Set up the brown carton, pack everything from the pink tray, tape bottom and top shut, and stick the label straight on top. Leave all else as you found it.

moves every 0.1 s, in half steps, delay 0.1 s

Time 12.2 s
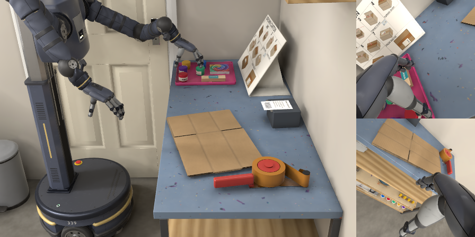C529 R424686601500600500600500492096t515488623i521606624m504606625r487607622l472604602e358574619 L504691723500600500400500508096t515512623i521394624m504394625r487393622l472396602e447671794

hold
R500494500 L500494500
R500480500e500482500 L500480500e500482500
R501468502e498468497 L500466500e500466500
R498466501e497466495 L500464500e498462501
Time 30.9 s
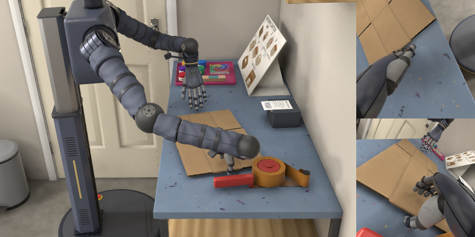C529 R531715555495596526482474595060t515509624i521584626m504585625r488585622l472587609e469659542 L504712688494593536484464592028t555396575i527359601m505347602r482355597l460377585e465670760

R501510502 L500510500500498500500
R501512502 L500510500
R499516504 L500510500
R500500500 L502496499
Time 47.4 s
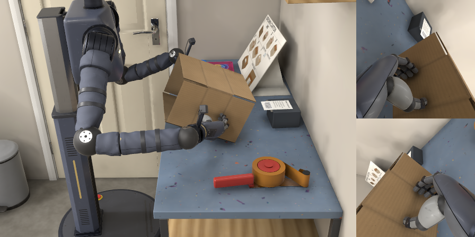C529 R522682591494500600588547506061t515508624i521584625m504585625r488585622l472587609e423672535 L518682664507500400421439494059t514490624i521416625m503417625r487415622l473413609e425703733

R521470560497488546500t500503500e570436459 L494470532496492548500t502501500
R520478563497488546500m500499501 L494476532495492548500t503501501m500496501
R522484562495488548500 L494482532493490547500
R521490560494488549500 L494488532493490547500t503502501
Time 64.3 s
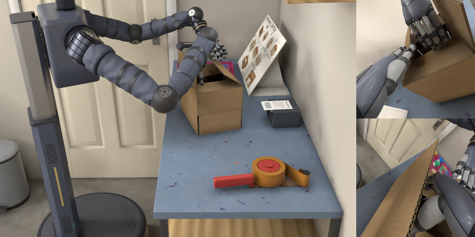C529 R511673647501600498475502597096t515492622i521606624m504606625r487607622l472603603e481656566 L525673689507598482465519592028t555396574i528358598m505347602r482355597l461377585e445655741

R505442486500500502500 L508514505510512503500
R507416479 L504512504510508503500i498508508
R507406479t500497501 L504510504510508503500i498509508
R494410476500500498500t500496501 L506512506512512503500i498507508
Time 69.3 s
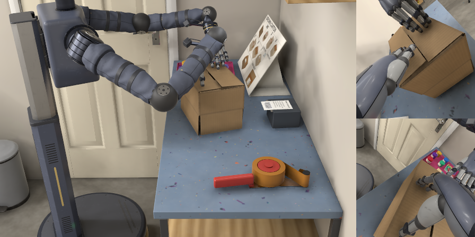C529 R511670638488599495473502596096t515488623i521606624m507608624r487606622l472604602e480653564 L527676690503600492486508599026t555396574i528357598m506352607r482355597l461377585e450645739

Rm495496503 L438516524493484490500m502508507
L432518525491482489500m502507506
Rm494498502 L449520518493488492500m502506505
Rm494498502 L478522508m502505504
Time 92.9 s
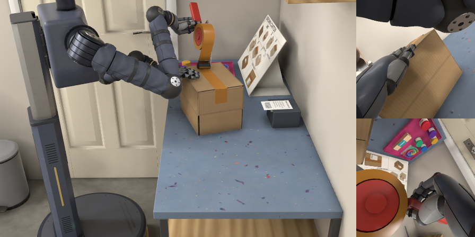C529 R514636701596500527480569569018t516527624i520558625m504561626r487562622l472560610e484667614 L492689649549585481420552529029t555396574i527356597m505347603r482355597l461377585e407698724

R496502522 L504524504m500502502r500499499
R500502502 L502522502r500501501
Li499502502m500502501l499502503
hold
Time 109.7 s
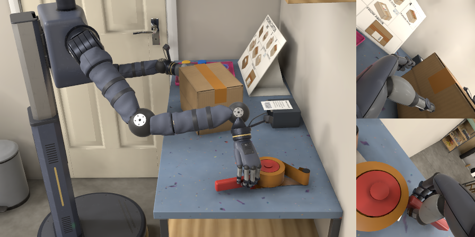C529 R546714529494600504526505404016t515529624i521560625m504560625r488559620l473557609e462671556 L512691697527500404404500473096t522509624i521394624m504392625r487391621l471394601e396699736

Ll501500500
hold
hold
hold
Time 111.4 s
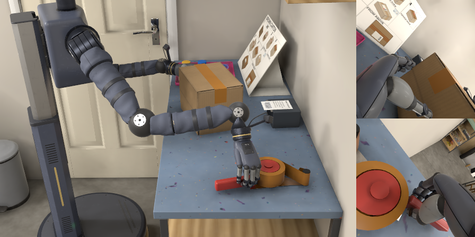C529 R546714529494600504526505404016t515529624i521560625m504560625r488558620l473556609e462671556 L512691697527500404404500473096t516513623i521395624m504394625r487393622l472396602e396699736

hold
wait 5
Rt501526490i499487495r500497499 L502508498495504512500t499493501i500504501m500504500r500503500l500501501
R500500500500500500500t500511497i500495498m500499499r500499500l500499500 L501512492490506523500t499485501i500516501m500512500r500511500l501508504
Rt500499500i500501500m500501500r500501500l500501500 L505502484494502523500t500484501i500516501m500513500r500511500
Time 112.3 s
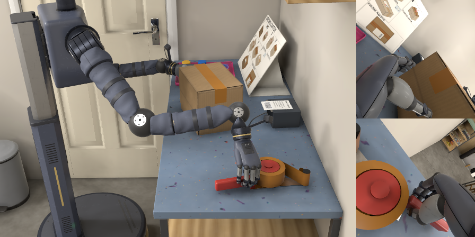C529 R546714529493600503526505404017t516528624i520561625m504560625r488558620l473556609e462671556 L512693696525498403403491476091t515506624i521400625m504398625r487397622l472398603e397698737

Rt500498500i500502500m500502500r500502500l500502500 L504490476499496518500t500487500i500514500m500513500r500511499l500507504
Rt500497500i500503500m500503500r500503500l500502500 L503488482501496510500t500494500m500512500r500511500l500505502
R498498500t500497500i500504500m500504500r500504500l500505500 Lt500495500i500505500m500505500r500510500l500509503
R500490500t500492499i500510500m500511500r500510501l500513500 Lm500505500r500505500l500506502
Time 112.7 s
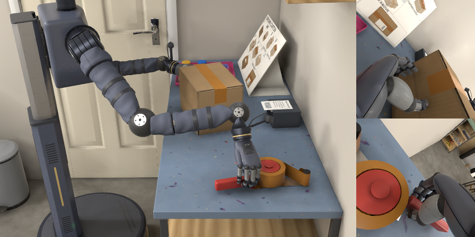C529 R546714529493600504526505404024t516525624i521564625m504563625r488561620l473559609e462671556 L513691692527500404405483474064t515493624i521414625m504414625r487412622l473410609e398697740

R500478500500500498500t500485500i500517500m500513500r500514501l499519501 Lt500493500i500503500m500499500r500503500l500504500
R500454500t500485500i500518500m500517500r500519501l499518501 Lt500499500i500501500m500502500l499499499
R500438506502498496500t499490500m500513500r500515500l500514500 Ll499498499
R504448532509482483500r500510500l501508499 Li500499500
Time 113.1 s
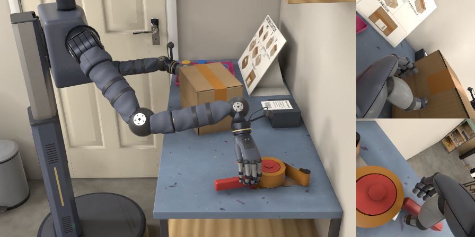C529 R547707529495600504526505404054t515511624i521581625m504579625r488578622l472579610e462670555 L513691692527500404405483474059t515489624i521416625m504414625r487415622l473416611e398697740

R504470562518466469500t500499500l501507499
R503480574523458462500
R503476574523456460500
R503472574525454460500
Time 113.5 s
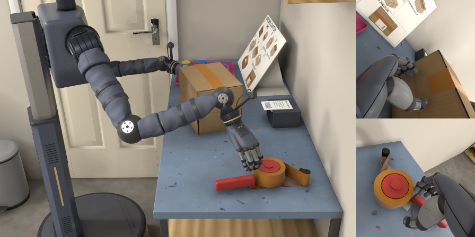C529 R548700543514597518551508414060t515509624i521584625m504584625r488584621l473587609e453674551 L513691692526500404405483474060t515491624i521416625m504415625r487415622l473416611e398697740

R503470572525454462500
R501466570526454464500
R501462570526454464500
R499458570528452466500
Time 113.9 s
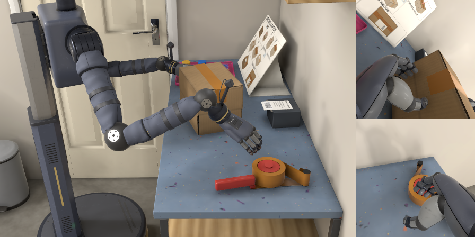C529 R549692559529586543578504438060t515509624i521584625m504584625r488585621l473587609e442682552 L513691692526500404405483474060t515491624i521416625m504415625r487415622l473416611e398697740

R497458568528452468500
R495458569528452470500
R491464569530450474500
R487472571533450478500
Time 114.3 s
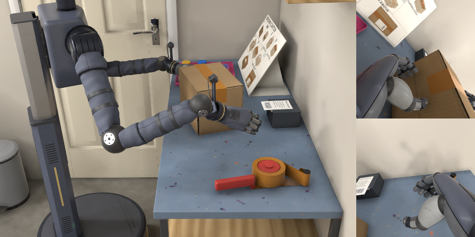C529 R548683575527568569595494469060t515509624i521584625m504584625r488585621l473587609e438685554 L513691692527500404405483474060t515491624i521416625m504415625r487415622l473416611e398697740

R485484573537450483500
R481508575542452493500
R479534578546456503500
R479554576547462511500
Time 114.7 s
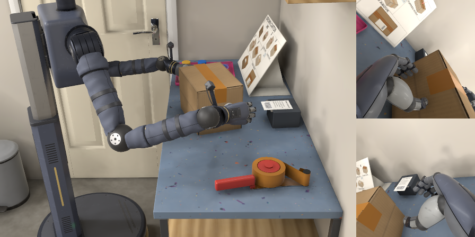C529 R542682594499539592599490505060t515509624i521584625m504584625r488585621l473587609e444689563 L513691692527500404405483474060t515491624i521416625m504415625r487415622l473416611e398697740

R481562573547466517500
R483552569548472521500
R486536561542478521500
R493518537525486514500
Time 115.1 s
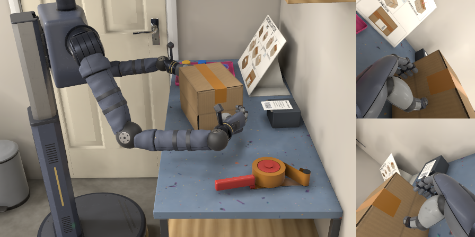C529 R538691607477508597597497523060t515509624i521584625m504584625r488585621l473587609e448692572 L513691692527500404405483474060t515491624i521416625m504415625r487415622l473416611e398697740

R497506512
hold
hold
hold
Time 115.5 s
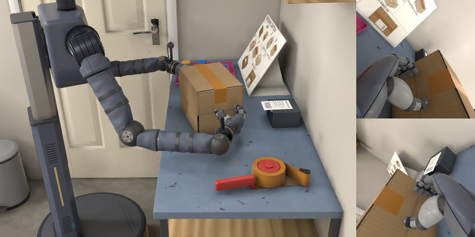C529 R537692610473500596596500527060t515509624i521584625m504584625r488585621l473587609e449693576 L513691692527500404405483474060t515491624i521416625m504415625r487415622l473416611e398697740

hold
R498500502
L502502500
hold
L500500502
hold
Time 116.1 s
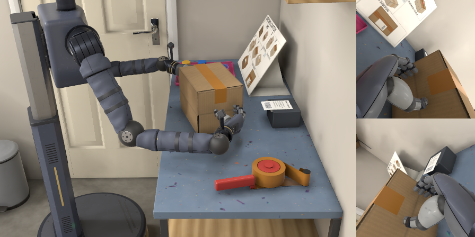C529 R536692610473500596596500527060t515509624i521584625m504584625r488585621l473587609e449693576 L513692692526500404405483474060t515491624i521416625m504415625r487415622l473416611e398697740

hold
R493500515500502500500 L503500484
R486500529 L508500469500502500500
R486500531 L508500469
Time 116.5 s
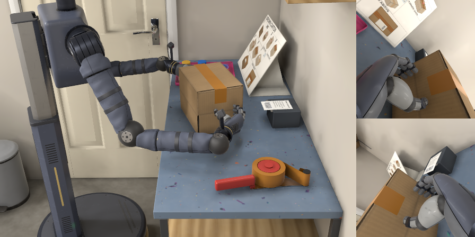C529 R536692612474500596596500526060t515509624i521584625m504584625r488585621l473587609e448694576 L514692692527500404405483474060t515491624i521416625m504415625r487415622l473416611e398697740

R492500525 L506500477
R497498516 L503498484
R497496512500500502500 L503494488500500504500
R495478510495500520500 L501476488495502520500t500497500e513490513
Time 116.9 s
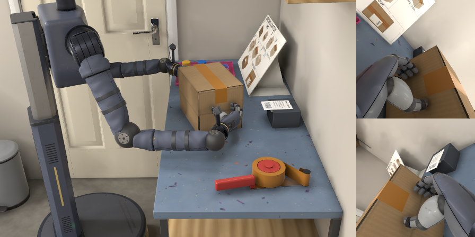C529 R535692616475500597597500525061t515509624i521585625m504585625r488585621l473587609e445696578 L515692687526500403405482475062t515493624i521416625m504416625r487415622l473416611e400697738

R493458511491500541500t500501500 L501456488489502539500m500500501e524482524
R491454511487500549500t500501500 L501452490488502551500t501496501i500500501e532476526
R491462513488500551500i501499500 L501460492490502553500e540474521
R493474513490502553500 L503472492490502553500t502495501e541472515
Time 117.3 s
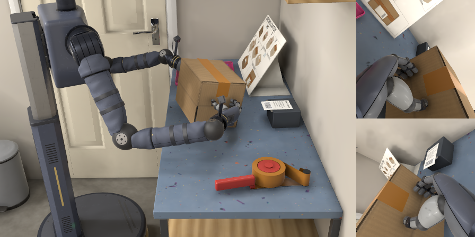C529 R534684616476501597593529523061t515509624i521585625m504585625r488585621l473587609e444692569 L515684687525500403414454478062t514493624i521416625m504415625r487415622l473416611e406692744

R491484511490502553500m500499501 L505484490488504553500t501497500e545472511
R489492511490502553500t500502500 L505492490488504551500t501494500i500502500m500501500
R489498513490502553500 L505500492490504553500t501489500i500505500m500503500
R489506513490502553500 L505506492490506553500t501487499i500506499
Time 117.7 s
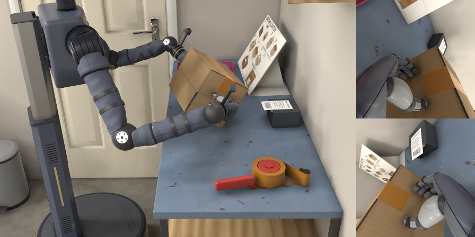C529 R533681616479500598578560517061t515509624i522584625m504585625r488585621l473587609e446688563 L516681688523499403433427485062t515492625i521416626m504415625r487415622l473416611e412688746

R489512511492502553500i499500500 L505512490490506553500t501488500
R489520511492502553500 L505520490492506553500t501491500i500502500
R491524513494502553500m501496501 L503528490492506553500t500496500i500498500m500501500
R491536513494502553500t500499501 L503538488492504553500t500499500
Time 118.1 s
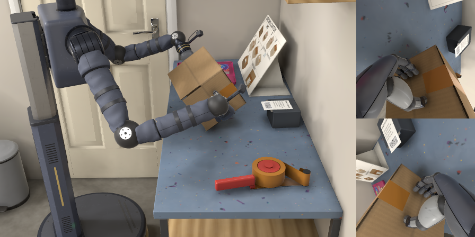C529 R532684616482501598550586508060t515511624i521584625m503587625r488585621l473587609e449683558 L517684688520499402465406494052t515487625i521421625m504417625r487415622l473416611e421682746

R491546511494500553500m501495501 L501548488494504553500t500500499i500497500m500499500
R493554513496500552500 L501558488494504553500t500501500
R497556512495500548500t499499500m501495501 L501560488494504551500i500497500
R497538512498500530500 L501540486496502532500t500501500
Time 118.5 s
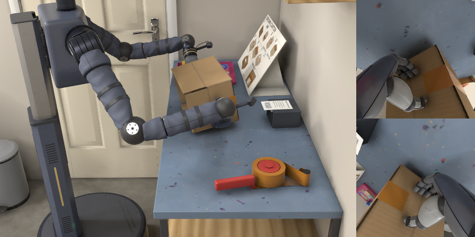C529 R531694616483501599514599501060t515510625i521584625m504586625r488585621l473587609e455680558 L518694689518499402503400501054t515487624i521420625m504418625r487415622l473416611e429677743

R497514510501500512500 L499516486t500501500
R497498508m500496501 L495502490
R498496504 L496500496
R501496492 L497500508
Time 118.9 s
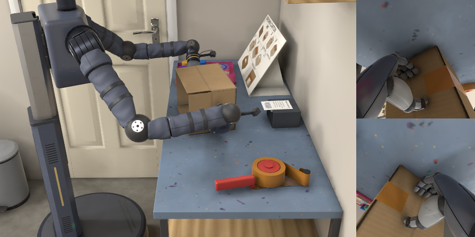C529 R530700616483502599500600499060t514509625i521584625m505584625r488585621l473587609e458679560 L518699689518499402517401504057t515490624i521418625m504418625r487415622l473416611e432676740

R505498482504500494500t501500500m500497501 L497500516502502494500
R503500484507500461500m500501500 L497498516507500461500t500501500i500499500m500499500
R500500494513500427500m500503499 L497498508513500427500
R496498500514500411500 L496498502514500411500
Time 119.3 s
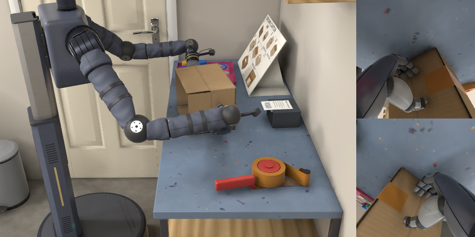C529 R531700614483500599519598503059t515509625i521584625m504582626r488585621l473587609e451682558 L517699691517500401498400500058t515489624i521416625m504416625r487415622l473416611e425680743

R498498498512500415500 L498498500512500415500
R500502498508502445500 L500500500508498445500
hold
hold
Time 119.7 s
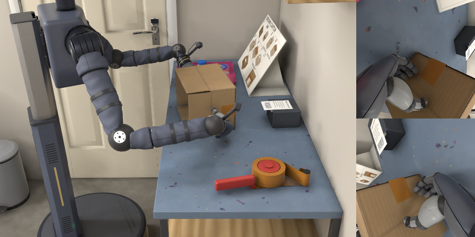C529 R531699613483500599564576510060t515509625i521584625m504584625r488585621l473587609e442688560 L517699691517500401451413492059t515490624i521416625m504416625r487415622l473416611e416687743

L500502500500500500500
L498500500
L498500500
hold
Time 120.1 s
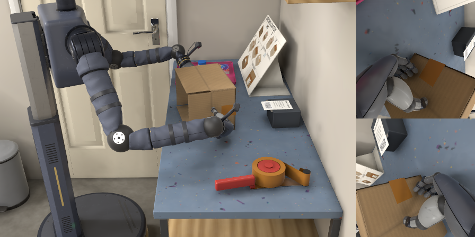C529 R531699613484500599563577510060t515509625i521584625m504584625r488585621l473587609e442688560 L517699691517500401451414491059t515490624i521416625m504416625r487415622l473416611e416687743

R500498500
R500498502
hold
hold
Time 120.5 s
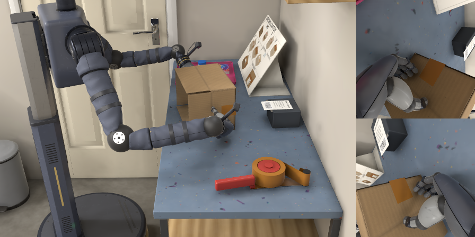C529 R531699614484500599563577510060t515509625i521584625m504584625r488585621l473587609e442688560 L517699691517500401451413491059t515490624i521416625m504416625r487415622l473416611e416687743

hold
R500500500507498461500 L500500500505500462500e474516498
R498498502511498429500 L500500498511500429500
R495500510508502445500 L499500492508500447500
R495498516503502480500 L501496484503500480500
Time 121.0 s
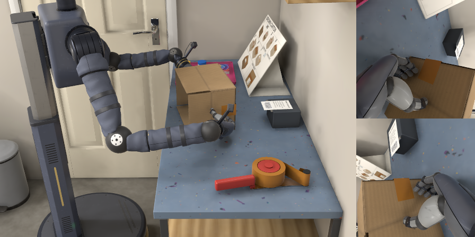C529 R531699614482500598581558514060t515509625i521584625m504584625r488585621l473587609e439692565 L517699691517500401430429488059t515490624i521416625m504416625r487415622l473416611e411691742

R499498516 L505498482
R501500514 L503502486
R499500510 L501500490
R495496512500500504500t500501500m499501501 L499496488500500504500
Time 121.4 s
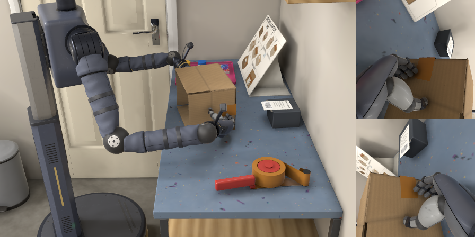C529 R531699616484500599586550514060t515508625i521584625m504583625r488585621l473587609e437694567 L518699689517500401424436487059t515491624i521416625m504416625r487415622l473416611e410692740

R495482512498498522500m499502501 L497482488498500522500t500500501
R495466512495498542500 L495466488493500541500
R495460514494498551500 L493460488492498551500i499499501m500499501
R493466515492496553500 L489466489492498555500
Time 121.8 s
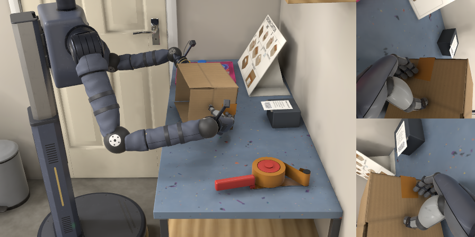C529 R530695616483500599577563513060t514509624i521584625m503584625r488585621l473587609e439691563 L517695689518499402435425489059t515491624i521417625m504416625r487415622l473416611e413690742

R491476517492496553500m501501501 L485476491492500553500i500498501
R491486519492496553500 L485486491492500553500i500498500
R489494519492496555500 L483492491492498553500
R489498519492496555500 L483498489490498553500
